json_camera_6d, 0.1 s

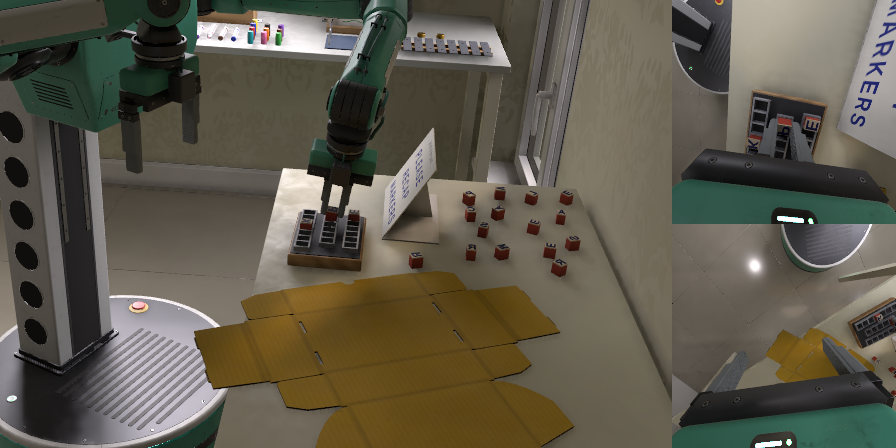R -234 -103 1197, -6 88 47, 47 -39 79, 110. L -5 -28 1550, -17 79 59, 98 19 2, 19. Base. Camera 754, 6 -88 -47
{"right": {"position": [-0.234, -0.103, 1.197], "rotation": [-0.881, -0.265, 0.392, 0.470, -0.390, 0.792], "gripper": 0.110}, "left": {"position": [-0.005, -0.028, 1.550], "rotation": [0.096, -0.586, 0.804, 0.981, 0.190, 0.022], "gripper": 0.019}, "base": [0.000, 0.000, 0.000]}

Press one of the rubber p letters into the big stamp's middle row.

{"right": {"position": [-0.234, -0.103, 1.197], "rotation": [-0.881, -0.266, 0.392, 0.470, -0.390, 0.791], "gripper": 0.110}, "left": {"position": [-0.005, -0.027, 1.553], "rotation": [0.086, -0.532, 0.843, 0.990, 0.144, -0.010], "gripper": 0.000}, "base": [0.000, 0.000, 0.000]}
